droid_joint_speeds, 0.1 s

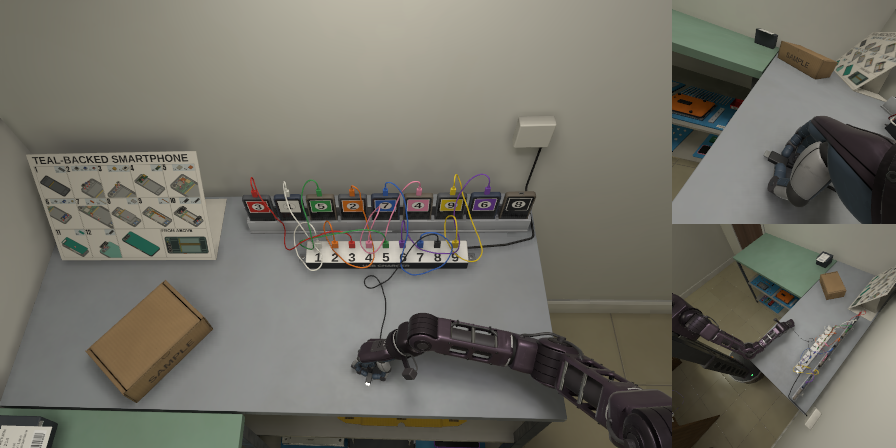R joints 4 37 14 84 51 -58 10, 481 -402 -3, 15 35 -93, 93 -36 1, 4, tips 16 27 90, 15 50 91, 5 36 62, -8 34 55, -18 33 50. Torso joints 725. Base. Camera 478 -52 1240, 4 -52 -85, -99 7 -8

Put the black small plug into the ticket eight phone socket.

[0.00, 0.00, 0.00, 0.00, 0.00, 0.00, 0.00, 1.00, 0.005, 0.031, -0.013, 0.006, -0.022, -0.018, 0.000, 0.000, -0.010, 0.000, 0.000, -0.010, 0.000, 0.000, 0.000, 0.000, 0.000, 0.000, 0.00]
